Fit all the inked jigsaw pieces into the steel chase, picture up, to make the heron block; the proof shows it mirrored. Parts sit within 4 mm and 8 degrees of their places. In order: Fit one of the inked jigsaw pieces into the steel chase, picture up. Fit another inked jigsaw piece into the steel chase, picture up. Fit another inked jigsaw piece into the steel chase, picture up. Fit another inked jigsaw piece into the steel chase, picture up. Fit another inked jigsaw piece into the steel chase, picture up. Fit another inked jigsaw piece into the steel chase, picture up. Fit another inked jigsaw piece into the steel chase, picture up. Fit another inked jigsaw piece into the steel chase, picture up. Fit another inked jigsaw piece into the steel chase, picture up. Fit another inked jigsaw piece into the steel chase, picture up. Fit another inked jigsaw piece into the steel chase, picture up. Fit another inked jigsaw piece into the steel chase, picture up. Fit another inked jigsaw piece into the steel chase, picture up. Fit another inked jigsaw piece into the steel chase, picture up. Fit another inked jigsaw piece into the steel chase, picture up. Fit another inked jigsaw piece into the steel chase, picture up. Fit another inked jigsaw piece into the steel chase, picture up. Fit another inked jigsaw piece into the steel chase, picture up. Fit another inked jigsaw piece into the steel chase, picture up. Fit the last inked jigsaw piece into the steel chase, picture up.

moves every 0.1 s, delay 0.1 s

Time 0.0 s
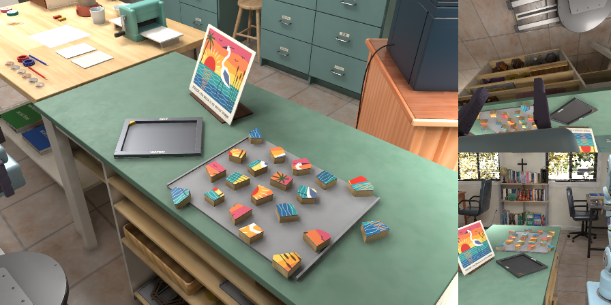C536 R386634413500600500427499568072e337543466

hold
B500498500
B500491500
B500482500
B499472500
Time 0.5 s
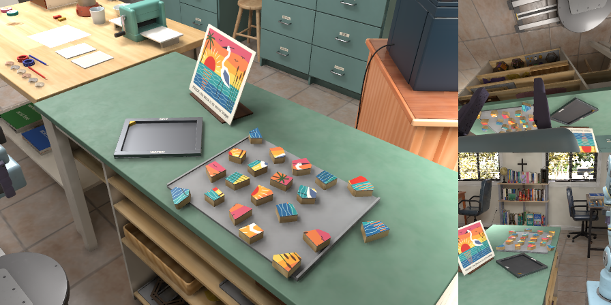C536 R390634410500600500427500568072e339543463

B499464500
B499457500
B499450500
B499444500
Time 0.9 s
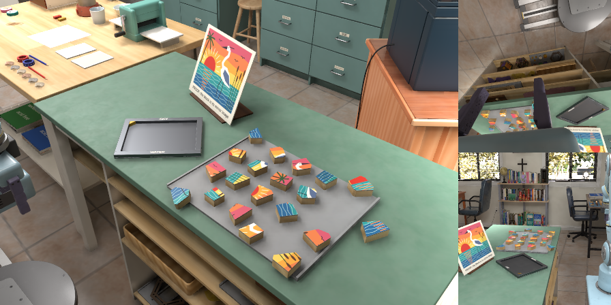C536 R401634398500600500427500568072e352543450

B499440500
B499437500
B498435500
B499434500
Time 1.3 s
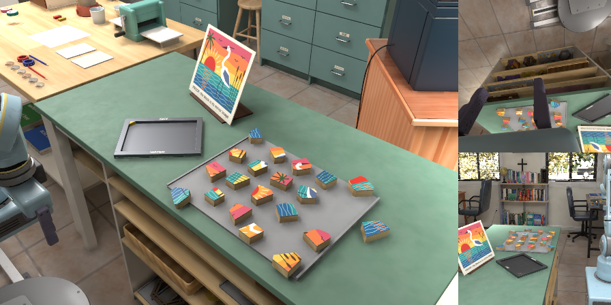C536 R421634378500600500427499568072e372543431

B499435500
B498436500
B499439500
B499443500
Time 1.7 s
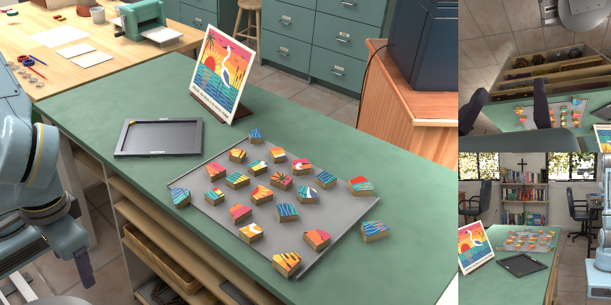C536 R442634358500600501427499568072e393543411

B499449500
B499456500
B499463500
B500470500
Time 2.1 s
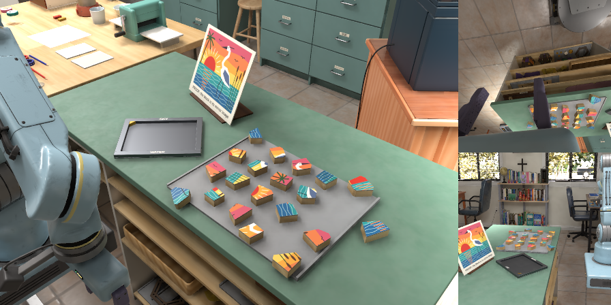C536 R458634343500600501427499568072e407543397

B500479500
B499487500
hold
hold
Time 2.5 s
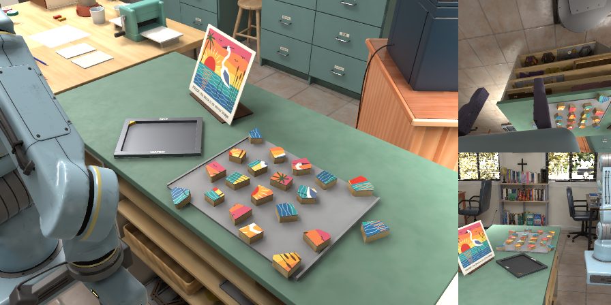C536 R461634340500600501427499568072e412543392

hold
hold
hold
hold
R503501503500503500477
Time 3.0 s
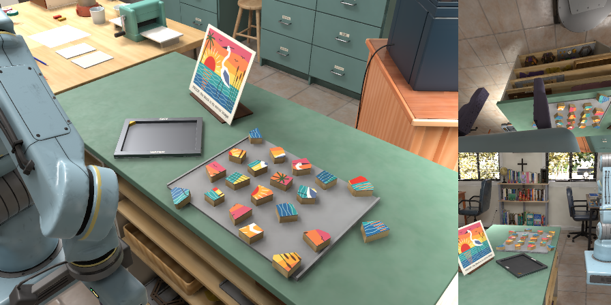C536 R461634340500600500427499568072e412543392

R508502509500507500500
R518505520499514501500
R527508530498522502500
R533509538498527503500
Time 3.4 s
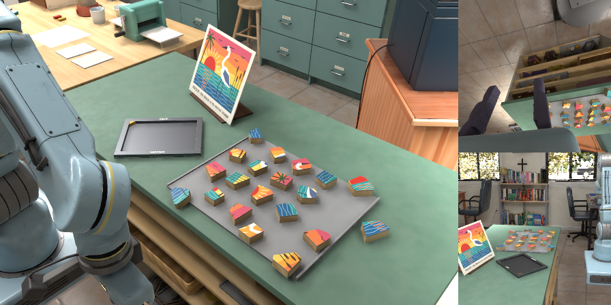C536 R466636346499600499439500579049e415544395

R535510541499530503500
R539511543499533503500
R542511546500535503500
R543512548500536504500
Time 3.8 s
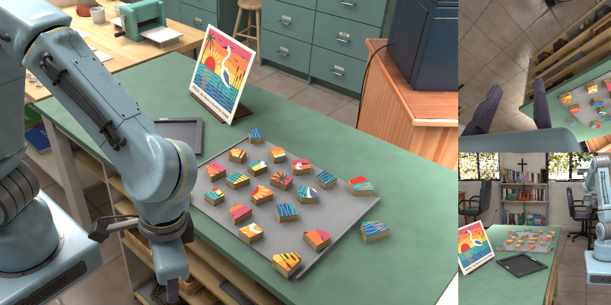C536 R482640365493600499482500598049e426547400

R542512547500535504500
R542512548501536503500
R542511548502536503500
R542511547502536503500
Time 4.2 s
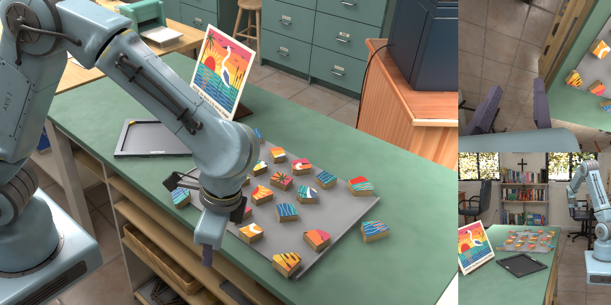C536 R501645386488599505535500594049e442554409

R543512548503536503500
R542512547503535503500
R542512547504536502500
R542511547504536502500
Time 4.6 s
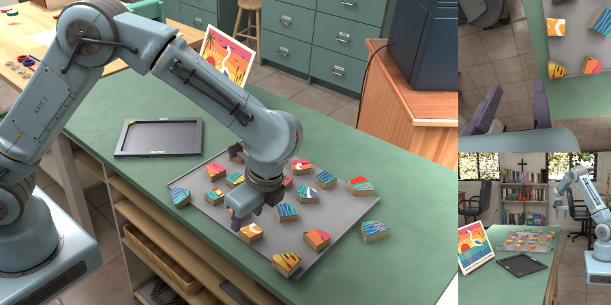C536 R519651408488598514579500562049e455565419

R543511547504536501500
R543512547504535500500
R542511547504535500500
R542511547505536500500
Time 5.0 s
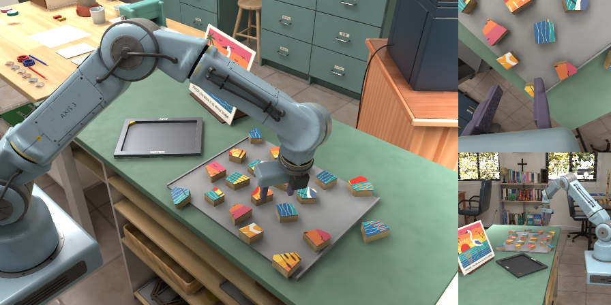C536 R540656432498597525600500506049e465577430

R543511547505536499500
R543511546504536498500
R543511546503536497500
R540511542503532497500
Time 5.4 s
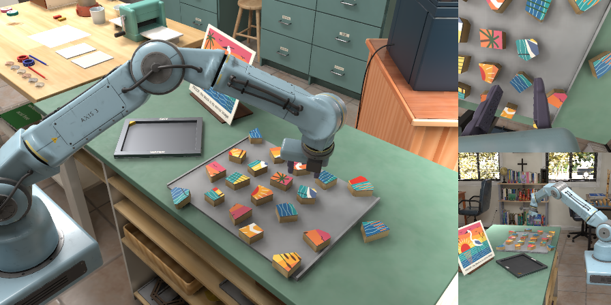C536 R556661451512596527591501459049e472592443

R535511537503529497500
R526510524502521497500
R515509514501512498500
R507506504
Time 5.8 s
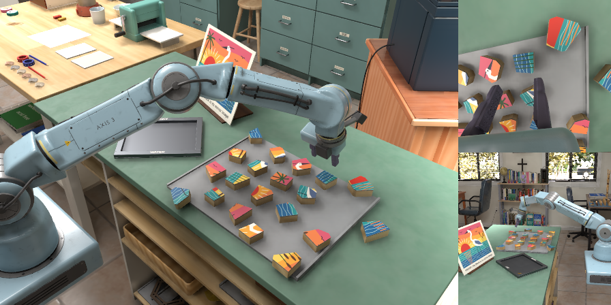C536 R569666465524594523570500428049e476606449

R503503500501502499500
hold
hold
hold
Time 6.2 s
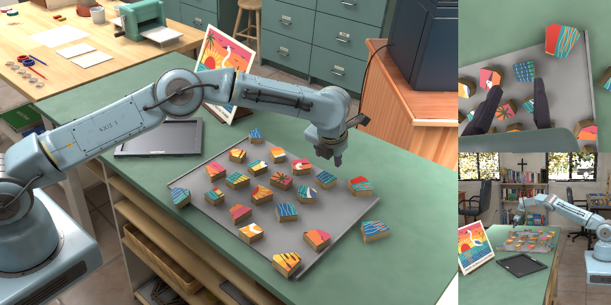C536 R570667466525594523567500426049e476607449

R501509501499499500500
R501517503
R502520503
R501519503
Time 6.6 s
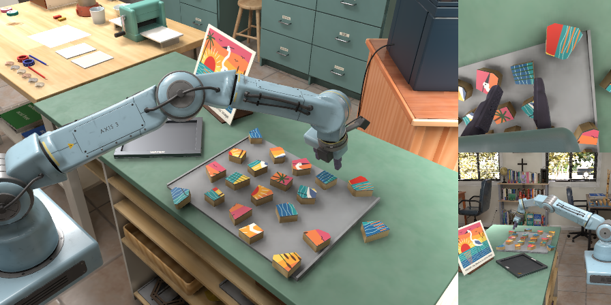C536 R570673467525594523568500427049e477610450

R501519502500499500500
R500519501
R500516499
R500513499
